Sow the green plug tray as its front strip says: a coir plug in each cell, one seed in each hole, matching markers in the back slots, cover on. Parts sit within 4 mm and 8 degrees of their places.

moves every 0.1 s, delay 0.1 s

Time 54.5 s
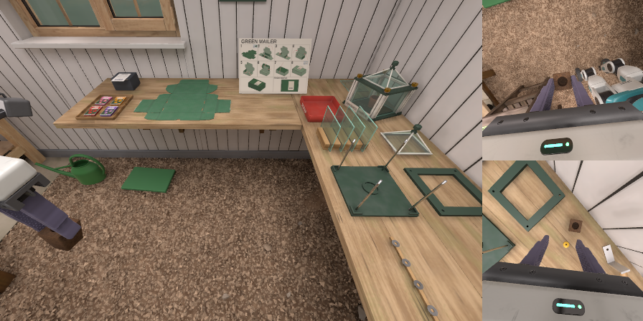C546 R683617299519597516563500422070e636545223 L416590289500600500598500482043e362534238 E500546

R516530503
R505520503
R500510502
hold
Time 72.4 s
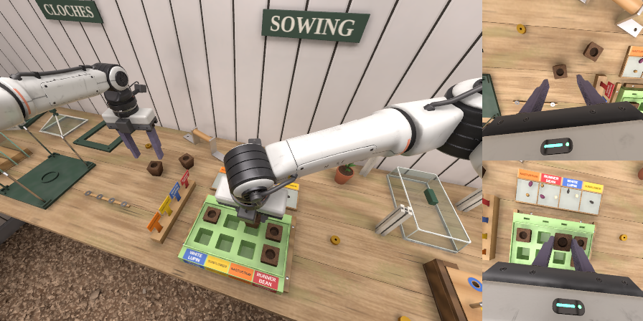C546 R507621313508596526596500473043e574540304 L418622369501600499600499493072e404540297 E500546

L501511501
hold
hold
hold
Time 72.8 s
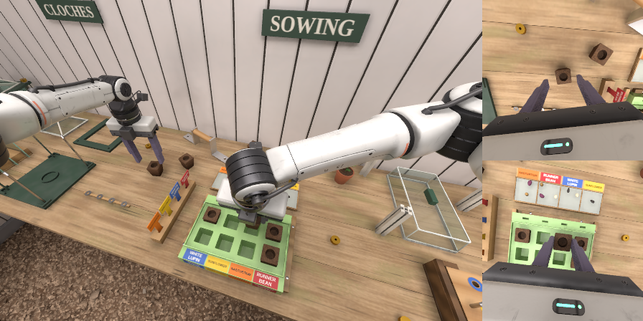C546 R507622313508596526596500473043e574540304 L417628370500600500600500493072e406544297 E500546

hold
R500504499 L501504501500500500496e503500501
R500509499 L502509501500500500492e505502502
R500516500 L503514502
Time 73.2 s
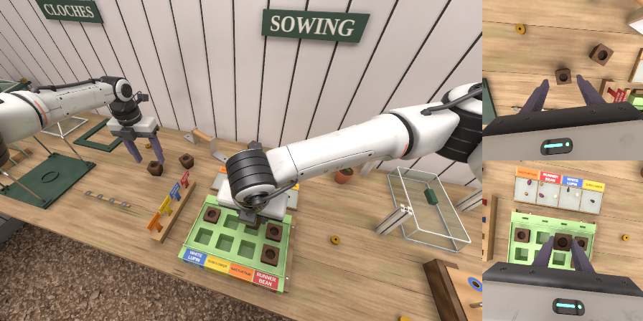C546 R507623312508596526596500472043e574541304 L417629370500600500600500493072e406544298 E500546

R500522500 L502518501
R500524500 L501516501
R499521500 L500510501
R500514499
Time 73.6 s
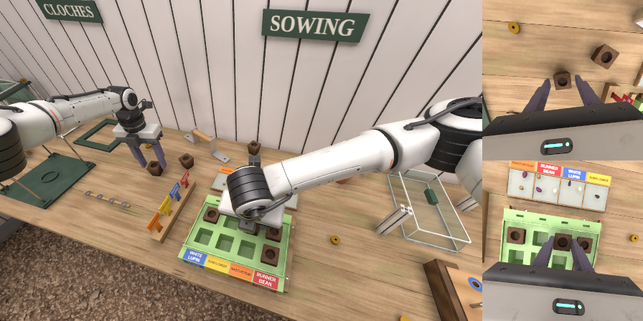C546 R507633312508596526596500472043e573547304 L418636371500600500600500493064e410548299 E500546

R500506500
R500502500 L500500500
hold
R500502500500500500510 L500501500500500500475
R500502500500500500505
hold
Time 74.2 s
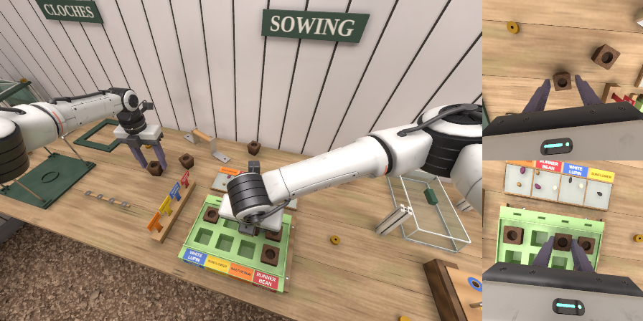C546 R507635312508596526596500473043e573548304 L418636371500600500600500493064e409548299 E500546

hold
hold
hold
R500499500
L500500500500500500495
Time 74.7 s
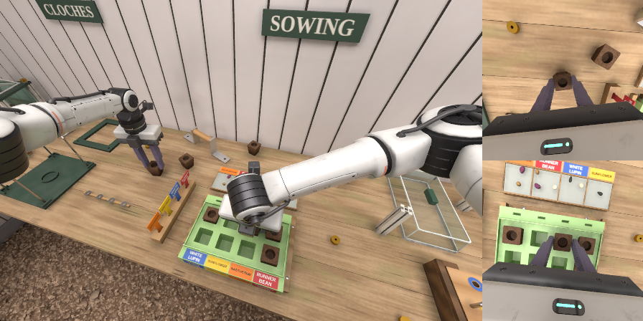C546 R507635312508596526596500473048e573548304 L418636371500600500600500493043e409548299 E500546

hold
hold
R501497500493500502500
R501494500485500504500e516496497
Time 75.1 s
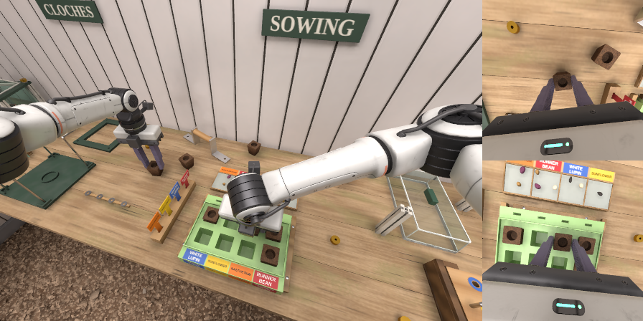C546 R507634312507597522596500473048e574548303 L418636371500600500600500493043e410548299 E500546

R500492501482500505500e515495497
R499492500483500505500
R499495500490500503500
hold
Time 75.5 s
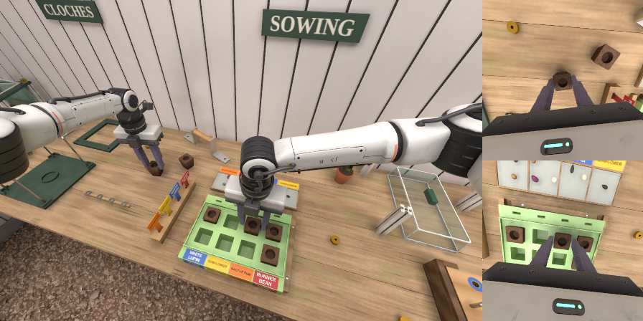C546 R507631312500600500596500473048e579547302 L418636371500600500600500493043e409548299 E500546

hold
R500500500500500500479
hold
hold
hold
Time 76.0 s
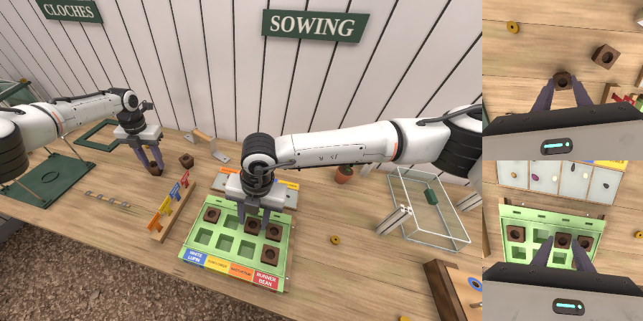C546 R507631312500600500596500473047e579547302 L418636371500600500600500493043e409548299 E500546

hold
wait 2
R500502500
R500505500
R500508500
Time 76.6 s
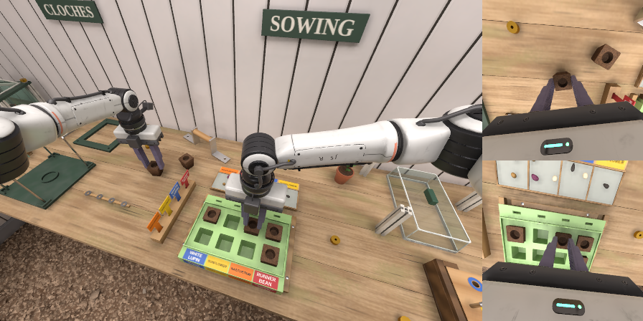C546 R507632312500600500596500473027e579547302 L418636371500600500600500493043e409548299 E500546

R500511500
R501514500
R501513500
hold
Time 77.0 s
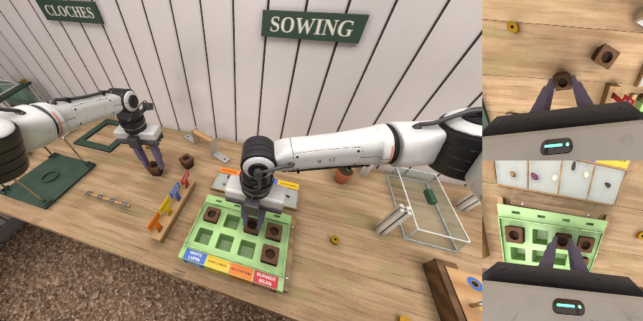C546 R506633313500600500596500473027e579549303 L418636371500600500600500493043e409549299 E500546

hold
hold
R501508500 L500495501
R501499500 L500487501
R501476500500500500500 L499468501
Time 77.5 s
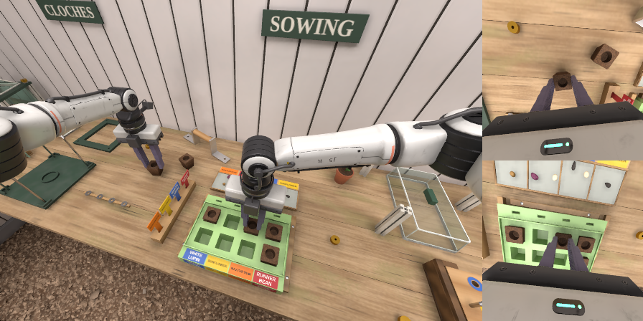C546 R507633312500600499596500473027e579548302 L418634371500600500600500493043e408547298 E500546

R502451500 L501451499
R509441498 L506443492500501500500e486466493
R519446497501500499504 L513448485e484464489
R537463496501501499500 L523465472499502500500e480469485
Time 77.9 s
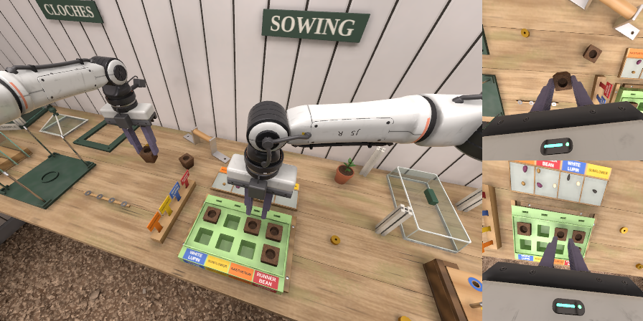C546 R509613312500600500596500473027e582540302 L420614369500600501600500492043e404537296 E500546

R552481494501502499507 L532482461499504500500
R560493493502502499500 L537494455499505500500
R562498493502502499511 L540498454499504499500
R562501493502502499500e550499458 L540501454499504499500
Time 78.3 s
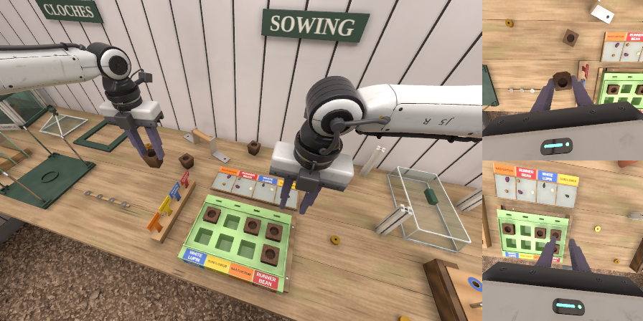C546 R535605309501600504595501470038e607535288 L436606349499600501599501486043e393526288 E500546

R562501493502502498503 L540501453499504499500
R562500492502502498500 L539501453499504500500e500492498
R562500492502502498503 L540501454499504499500e505491501
R562501493502502499500 L540501454499504499500e509492504
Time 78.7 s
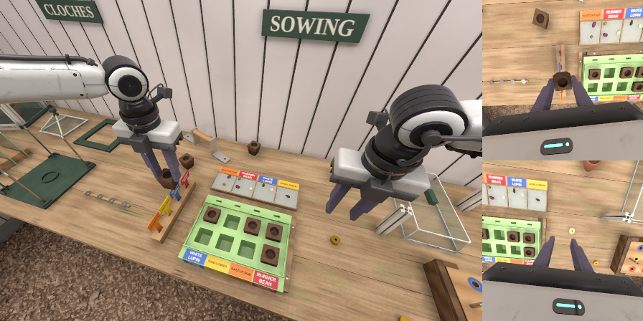C546 R562605306502600508594500467044e627536265 L453607329500600501598501480043e393522287 E500546

R562501493502502498503 L539501454499504499500e512493506
R562500493502502498500 L538504455499505500500
R562500493503502498504 L535510459499504500500
R563500493503502498500 L525523471499503499500
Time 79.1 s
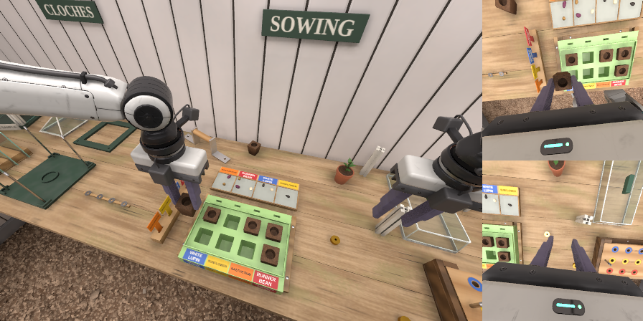C546 R586605304504599511594500465051e635539245 L467608312499600501597501475043e398520289 E500546

R562500493502502498503 L514533484
R561500493502502498500 L505531494
R561500493502502498503 L501520499
R562500493502502498500e496508469 L500509500e502501501
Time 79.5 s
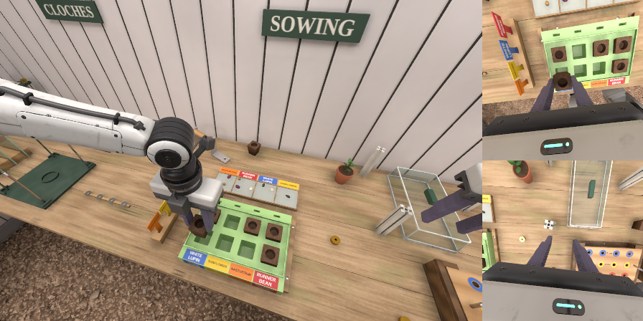C546 R617605300506599515592500462057e636543219 L473621306500600500596500473043e403526294 E500546

R562500493503502499504 L500503500
R562500493503502499500
R562500493502502498503
R562499494502502497500e498503493
